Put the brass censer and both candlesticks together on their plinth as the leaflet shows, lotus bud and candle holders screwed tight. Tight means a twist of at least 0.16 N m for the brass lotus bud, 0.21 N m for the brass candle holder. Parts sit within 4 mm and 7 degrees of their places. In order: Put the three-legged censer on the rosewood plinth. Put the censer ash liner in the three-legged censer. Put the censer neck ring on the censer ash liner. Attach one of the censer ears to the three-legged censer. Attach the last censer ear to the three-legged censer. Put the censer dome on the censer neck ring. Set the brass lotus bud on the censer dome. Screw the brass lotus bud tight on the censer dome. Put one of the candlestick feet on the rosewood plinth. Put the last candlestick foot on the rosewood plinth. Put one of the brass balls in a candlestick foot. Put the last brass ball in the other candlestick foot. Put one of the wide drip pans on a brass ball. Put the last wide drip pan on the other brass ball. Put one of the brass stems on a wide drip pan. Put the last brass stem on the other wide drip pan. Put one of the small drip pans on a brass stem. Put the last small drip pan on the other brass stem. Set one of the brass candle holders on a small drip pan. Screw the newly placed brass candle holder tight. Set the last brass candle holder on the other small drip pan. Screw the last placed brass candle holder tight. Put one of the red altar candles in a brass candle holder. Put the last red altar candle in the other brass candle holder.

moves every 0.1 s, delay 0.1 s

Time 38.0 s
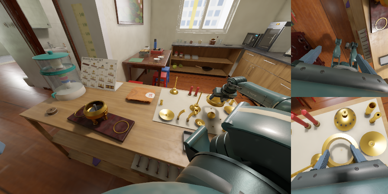C536 R625605391512588546596501473066e617554290 L427544261500600501580499560110e379523213 E463536

R498444500e499496505
R494445500
R485451498
R466470494500499500500
R449488491e500502500
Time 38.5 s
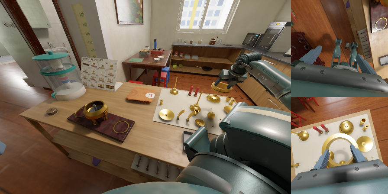C536 R620578389512588546596501473066e617551292 L427544261500600501580499560110e379524213 E463536

R442498489
R440501488
R440502487500499500500
R439502488e496496513
R439502488e493497519
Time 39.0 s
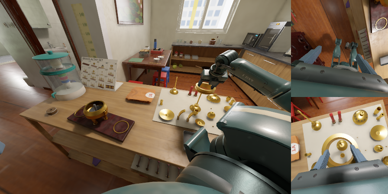C536 R588577383512588546597500474066e616550293 L427544261500600501580499560110e379523213 E463536

R440501488e491495523
R439501488500499500500e488491528
R440502488e484492531
R441502488
R441501488500499501500
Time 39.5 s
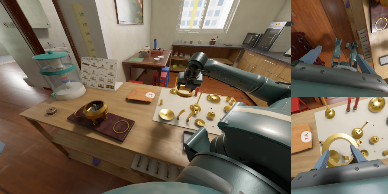C536 R555578376512588546597500475066e611546306 L427544261500600501580499560110e379523213 E463536

R441502488
R440501488500499500500
R441501488500499500500
R442501488
R441501488500499500500
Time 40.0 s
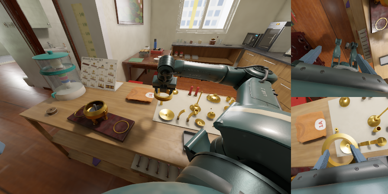C536 R522579369511588546597500476066e593539327 L427544261500600501580499560110e379523213 E463536

R441501488e447489529
R441501489e445488524
R441501489500499501500
R441501488
R441501488
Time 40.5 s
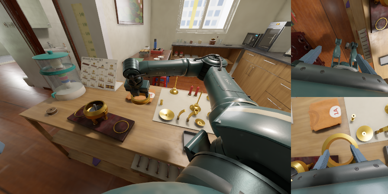C536 R489581362510588546597500477066e562534342 L427544261500600501580499560110e379523213 E463536

R442501488500499500500
R442501488
R441501488
R440501488501499501500
R441501489e445498484
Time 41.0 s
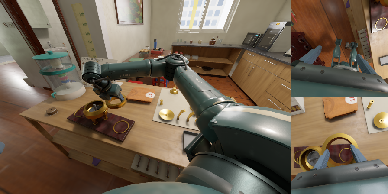C536 R456582354510588545597500478066e528534343 L427544261500600501580499560110e379523213 E463536

R441501489500498500500
R443501489
R448501490
R461500494501499501500
R476499497
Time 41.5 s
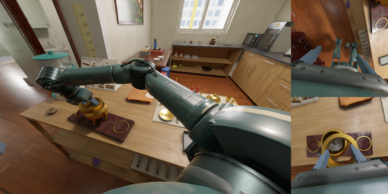C536 R426584347510589545598499479066e498535330 L427544261500600501580499560110e379524213 E463536

R489499500
hold
hold
hold
hold
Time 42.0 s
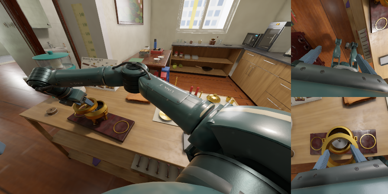C536 R422584347509588546598500480066e492535325 L427544261500600501580499560110e379524213 E463536

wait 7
R500499499
hold
hold
hold
R502499508
R504499517
R506500524
R506502526
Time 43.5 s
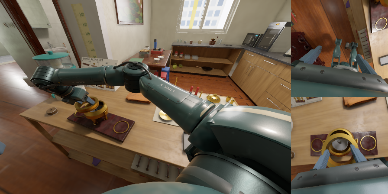C536 R423584352509588546598500480066e493536326 L427544261500600501580499560110e379524213 E463536

R504505519501500500500
R502509509
R500511502
R500510500
hold
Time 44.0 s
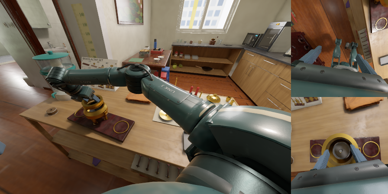C536 R424588359509588546598500480066e494538327 L427544261500600501580499560110e379524213 E463536

R500501499
hold
R500499500
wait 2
R500501499
R500503500
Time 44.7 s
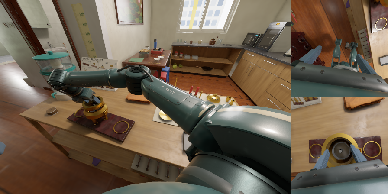C536 R424590359509588546598500480066e494539327 L427544261500600501580499560110e379524213 E463536

R500504500
R500504500
R500505499
R500505499
hold
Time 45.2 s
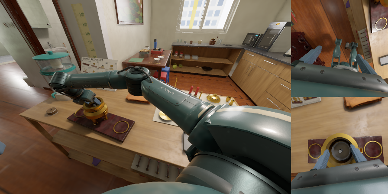C536 R424592359509588546598500480066e494540327 L427544261500600501580499560110e379524213 E463536

R500502500
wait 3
R500502500499500500490
R500501500499500500490
R500501500500500500490
hold
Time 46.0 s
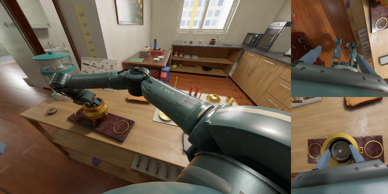C536 R424593359509588546598501480056e494540327 L427544261500600501580499560110e379524213 E463536

hold
hold
hold
hold
hold
R500491500
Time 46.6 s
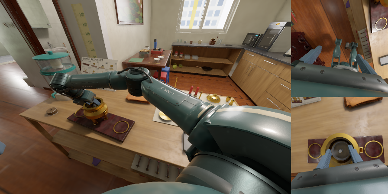C536 R424593359509588546598501480054e494540328 L427544261500600501580499560110e379524213 E463536

R501482500
R504472500
R510469501500500501480
R523482502500501504500
R536498502501501508500
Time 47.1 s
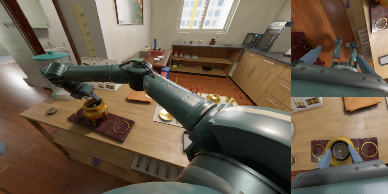C536 R426582359508588547598501480054e497534329 L427544261500600501580499560110e379524213 E463536

R545508503501501510500
R552513503501501511500
R556516502501501512500
R556517502501501512500
R556517502501501511500
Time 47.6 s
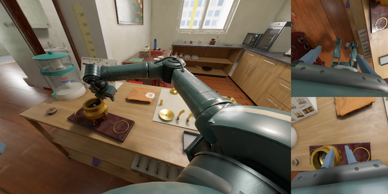C536 R451585361492587549595521479034e531537344 L427544261500600501580499560110e379524213 E463536

R553516502501501510500
R546513501501500509500
R532509501501500506500
R517505501500501503500
R506503500
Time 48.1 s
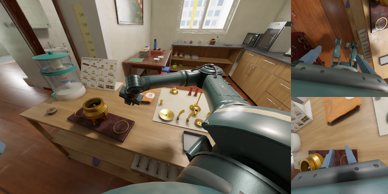C536 R477592362476582552590539479034e565543342 L427544261500600501580499560110e378524213 E463536

R501501500500500500500
R500500500
hold
B498498500
B491494501
B481487502
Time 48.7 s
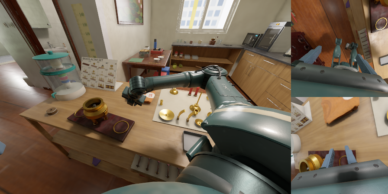C536 R479593362476582552589540478034e567544341 L427544261500600501580499560110e379524213 E463536

B470480502
B462474503
B457470503
B454468503
B453468504
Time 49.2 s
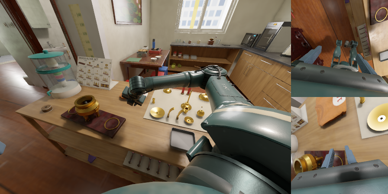C536 R478592362476582552589540478034e567544341 L427544261500600501580499560110e379524213 E463536

B455469504
R500500500 B460472503
B467477502
B475483502
B486490502
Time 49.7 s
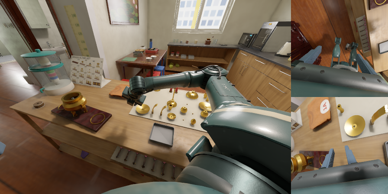C536 R478592362476582552589540478034e567544341 L427544261500600501580499560110e378524213 E463536

hold
hold
hold
hold
hold
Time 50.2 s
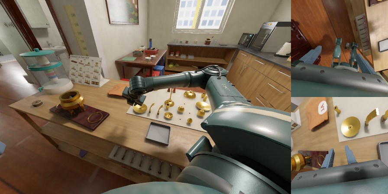C536 R479593362476582552589540478034e567544341 L427544261500600501580499560110e379524213 E463536

hold
R507501500500500502500
R518502500501500504500
R533504501501500506500
R545506502501501509500
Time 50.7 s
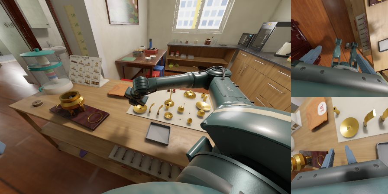C536 R482593363473581552588543478034e572544340 L427544261500600501580499560110e379524213 E463536

R552507502502501511500
R555508502502501512500
R557508502502501512500
R557507502502501512500
R554506502502500511500e535490439
